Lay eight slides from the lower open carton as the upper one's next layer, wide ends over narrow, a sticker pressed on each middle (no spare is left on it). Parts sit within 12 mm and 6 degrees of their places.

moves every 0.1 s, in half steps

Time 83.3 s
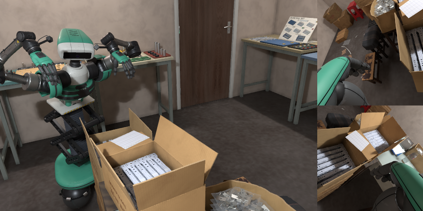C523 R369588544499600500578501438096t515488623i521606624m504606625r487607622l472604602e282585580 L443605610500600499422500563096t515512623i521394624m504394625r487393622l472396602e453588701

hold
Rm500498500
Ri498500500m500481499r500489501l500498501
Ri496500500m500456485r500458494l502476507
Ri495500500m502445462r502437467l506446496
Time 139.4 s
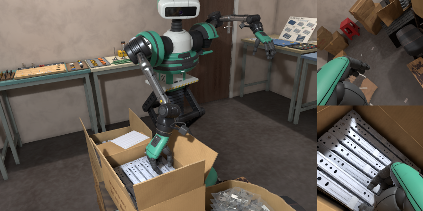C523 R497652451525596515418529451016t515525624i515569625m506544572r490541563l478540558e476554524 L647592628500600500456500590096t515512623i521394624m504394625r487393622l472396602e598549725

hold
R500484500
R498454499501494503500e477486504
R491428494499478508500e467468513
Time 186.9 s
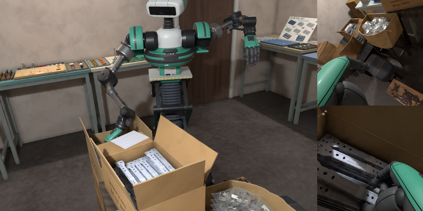C523 R437687530511598482406504466010t515528624i516563625m506543568r490540560l479540554e419614622 L617592601500600500512500599096t515512623i521394624m504394625r487393622l472396602e629550708

R501446498m500500497r500501497l500501498
R501416498499500502500t502523492i503479491m500500497l500501498e475472497
R504400501499500504500t503527490i504475489e474468496
R503404503t504531488i505471487m500501498r500501499l500501499e475470497
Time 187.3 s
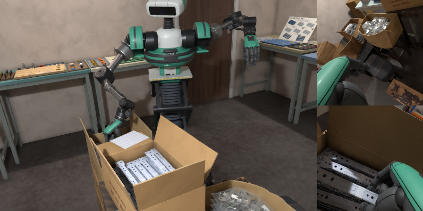C523 R437672530509598481406502466010t515528624i515562625m507543564r490541557l478541552e415609622 L617592601500600500512500599096t515512623i521394624m504394625r487393622l472396602e629550708

R499418508499500502500t504534485i506468484e478476500
R490442526t505538482i507465481m500501499r499502499e471480514
R478460545499500502500t505539481i507463480e459480531
R466476568i507463479e446474547
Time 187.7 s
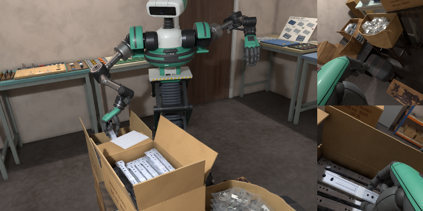C523 R435659535508598480406501466010t515529624i516563625m507545563r490543556l478542551e408605625 L617592600500600500512500599096t515512623i521394624m504394625r487393622l472396602e629550708

R461476581e440464558
R468446569e446454549
R478408545e459450531
R468392532502502501500e463442528
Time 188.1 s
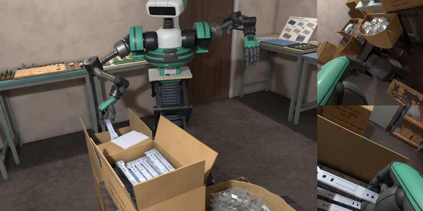C523 R429648549508598480406501466009t514529624i516563625m507545563r490543556l478542551e397596636 L617592601500600500512500599096t515512623i521394624m504394625r487393622l472396602e629550708

R447396535502506501500
R419422547500508500500
R393452558500510500500
R380468564500512500500
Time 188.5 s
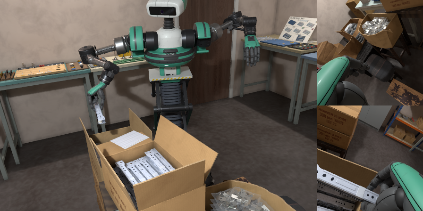C523 R413632559506598480404500471009t514529624i516563625m507545563r490543556l478542551e388579648 L617592601500600500512500599096t515512623i521394624m504394625r487393622l472396602e629550708

R382470563500512500500
R401474553500510500500
R423480542500508500500
R454486524
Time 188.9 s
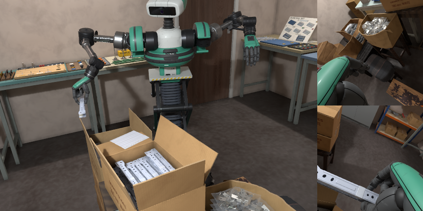C523 R392628571505598479402500478009t514529624i516563625m507545563r490543556l478542551e387556664 L617592601500600500512500599096t515512623i521394624m504394625r487393622l472396602e629550708

R481492510
hold
Rt507538482
R500498500500502500500
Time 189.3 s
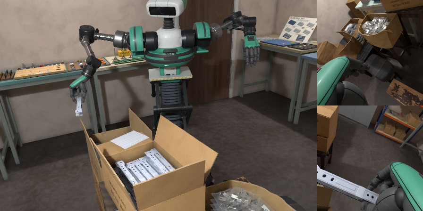C523 R389627572505598480402500478009t515529624i516563625m507545563r490543556l478542551e387554665 L617592601500600500512500599096t515512623i521394624m504394625r487393622l472396602e629550708

B503499506
B509498518
Ri508464480 B517496532
B524495545
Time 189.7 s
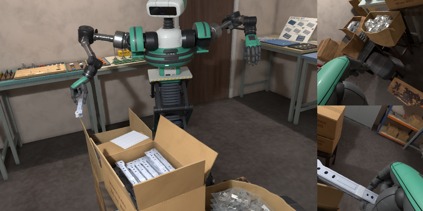C523 R394627563506598479403500474010t517529624i515562625m507545563r490543556l478542551e387554655 L620592603500600499507501600096t515512623i521394624m504394625r487393622l472396602e626550710

B529494556
B534493565
B537493572
B539493576
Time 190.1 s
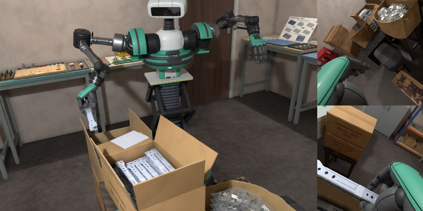C523 R415628528510598481410501457010t517529624i515562625m507545563r490543556l478542551e392554618 L630592609500600500489500599096t515512623i521394624m504394625r487393622l472396602e617550717

B539493576
Rt503537482 B538492574
B536493569
B532493561
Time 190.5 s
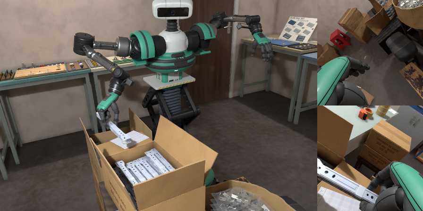C523 R448628494513598484421501439010t516529624i515562625m507545563r490543556l478542551e406554577 L640592619500600500468500595096t515512623i521394624m504394625r487393622l472396602e604550722

B526494550
R500494504 B519496538
B513498525
hold
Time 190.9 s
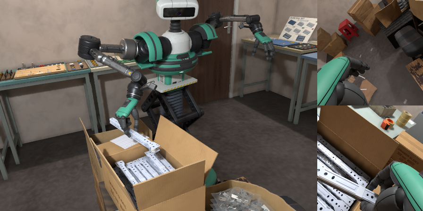C523 R468628479515598486428501430010t516529624i515563625m507545563r490543556l478542551e417554556 L645592625500600500457500590096t515512623i521394624m504394625r487393622l472396602e597550723

hold
hold
hold
hold
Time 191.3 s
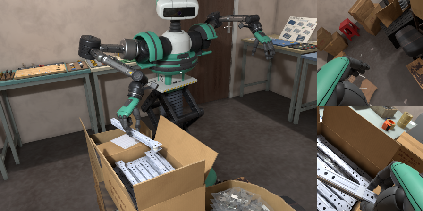C523 R469627478515598485429500429010t516529624i515563625m507545563r490543556l478542551e417554555 L645592626500600500456500590096t515512623i521394624m504394625r487393622l472396602e597550723

hold
hold
hold
hold
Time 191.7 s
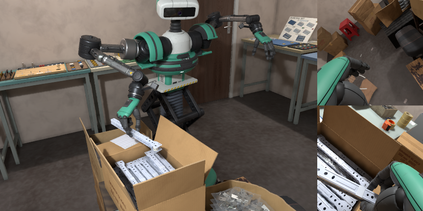C523 R469628478515598485429500429010t516529624i515563625m507545563r490543556l478542551e417554556 L645592626500600500457500590096t515512623i521394624m504394625r487393622l472396602e597550723

R515500469500506500500
R532502435500512500500
R547508409500518500500
R551510394500522500500
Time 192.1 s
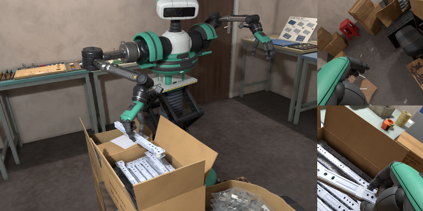C523 R475628467514598484424500435010t515529624i515563625m507545563r490543556l478542551e422570546 L645592626500600500457500590096t515512623i521394624m504394625r487393622l472396602e597550723

R556516389500524500500e613636423
R558522398500522500500
R550534430497516501500
R535544462497510501500
